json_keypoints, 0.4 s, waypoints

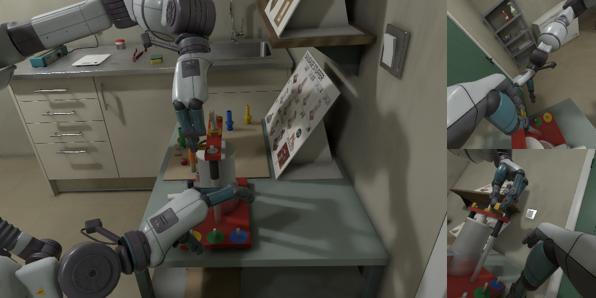R 823 -255 974, 54 51 -67, 63 28 72, 119, tips 21 -14 152, 30 130 154, 6 130 154. L 773 -144 1097, 2 0 -100, -12 99 0, 3, tips 21 -41 153, 24 -74 155, 9 -56 79. Base. Camera 875 -734 1419, -6 86 -51, 100 4 -6
{"right": {"points": [758.6, -316.8, 1054.4, 779.0, -274.9, 923.8, 866.8, -235.4, 1024.1], "thumb": [21.3, -13.7, 151.9], "index": [29.9, 129.7, 153.6], "middle": [5.8, 130.3, 154.5]}, "left": {"points": [770.2, -144.0, 1217.2, 771.6, -132.6, 1097.2, 774.5, -155.5, 1097.2], "thumb": [21.4, -41.3, 152.6], "index": [23.8, -74.0, 155.0], "middle": [9.0, -55.6, 78.8]}, "base": [0.0, 0.0, 0.000]}

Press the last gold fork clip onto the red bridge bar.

{"right": {"points": [758.4, -316.5, 1054.3, 778.8, -274.7, 923.6, 866.5, -235.1, 1023.9], "thumb": [21.2, -13.5, 151.9], "index": [30.0, 129.5, 153.6], "middle": [5.7, 130.2, 154.5]}, "left": {"points": [770.9, -142.9, 1215.7, 772.8, -134.3, 1095.6, 775.3, -154.1, 1095.9], "thumb": [23.1, -54.5, 148.5], "index": [26.0, -60.3, 150.7], "middle": [8.9, -54.8, 79.3]}, "base": [0.1, 0.0, 0.000]}
